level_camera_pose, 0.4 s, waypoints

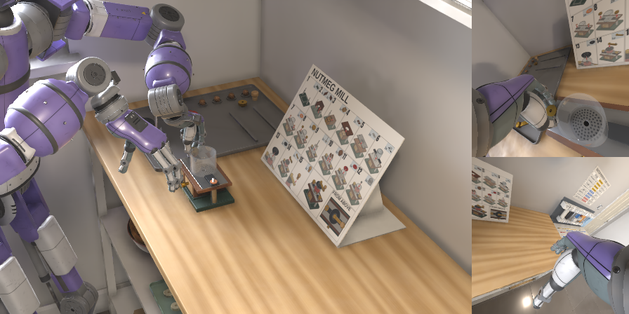R -169 805 1207, 0 100 0, 93 0 -36, 96, tips 15 -12 123, 21 106 124, 4 106 125, -13 107 122. L -114 1030 1656, 1 100 0, -39 0 -92, 22, tips 15 -28 124, 24 -65 125, 6 -66 125, -10 -40 65. Base. Camera 1120, 0 54 84, 100 0 0
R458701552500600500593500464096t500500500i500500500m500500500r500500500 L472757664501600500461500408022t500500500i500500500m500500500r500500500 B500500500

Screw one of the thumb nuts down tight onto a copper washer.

R458701552502600499593498464096 L471757664500600499418500443005t501487497i499508498m499508497r500500495
